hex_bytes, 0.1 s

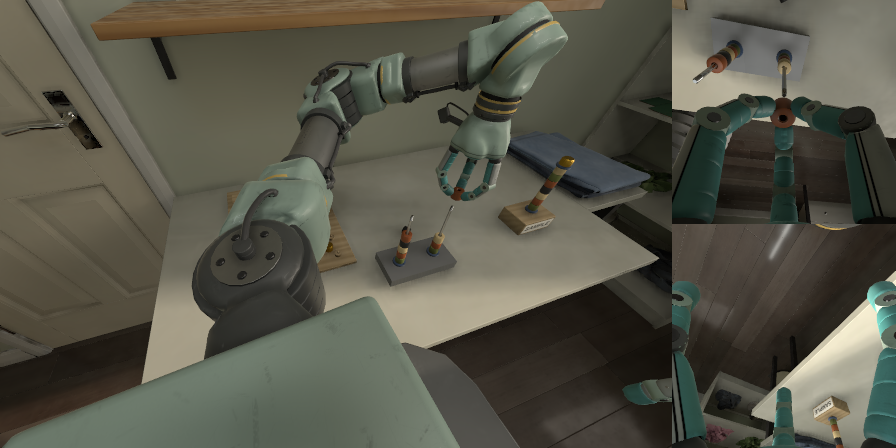R 406 324 49, 0 100 0, -38 0 92, 142, tips 0 -82 147, 71 41 147, -71 41 147. L 246 320 406, 0 100 0, 53 0 85, 17, tips 0 16 147, 15 -9 146, -15 -9 146. Base. Head 67 46. Camera 551, 0 72 70, 100 0 0

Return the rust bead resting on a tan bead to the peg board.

8008008008008008000008008008008008008008008008007F6803807800800800FB7800800800800800800800800800800800800800800
